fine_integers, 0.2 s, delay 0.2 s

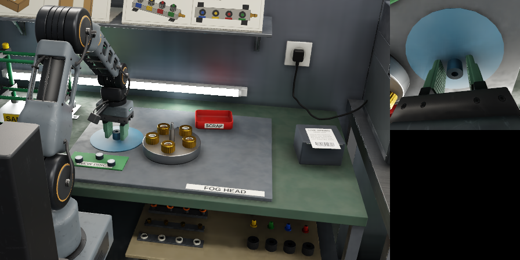R 521 -17 32, 1 0 -100, 12 99 0, 38. Base. Camera -670 -404 698, 88 11 -47, 14 -99 3
52098,-1672,3218,1946,31290,-13,3825,0,0,0

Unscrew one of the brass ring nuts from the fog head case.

52108,-1733,5693,2424,31262,-17,4725,-4,0,-1
